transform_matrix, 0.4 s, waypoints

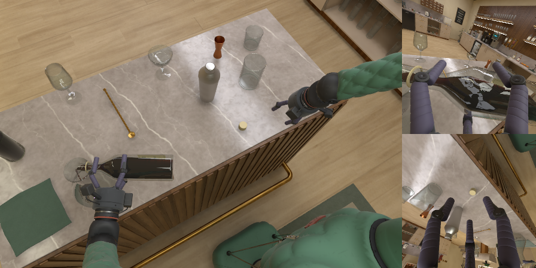R 521 -163 227, 30 4 -95, -93 21 -29, 63. L 615 406 260, 87 -50 0, -33 -57 75, 93. Camera 264 341 1047, 35 -23 -91, -48 -87 4
right matrix: -0.190 -0.934 0.303 0.521 -0.976 0.212 0.041 -0.163 -0.103 -0.288 -0.952 0.227; gripper: 0.063
left matrix: 0.378 -0.330 0.865 0.615 0.650 -0.571 -0.502 0.406 0.659 0.752 -0.001 0.260; gripper: 0.093

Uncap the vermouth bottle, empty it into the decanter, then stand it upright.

right matrix: -0.191 -0.934 0.302 0.521 -0.976 0.213 0.041 -0.164 -0.103 -0.287 -0.952 0.227
left matrix: 0.396 -0.307 0.865 0.615 0.681 -0.534 -0.501 0.406 0.616 0.788 -0.002 0.265; gripper: 0.084
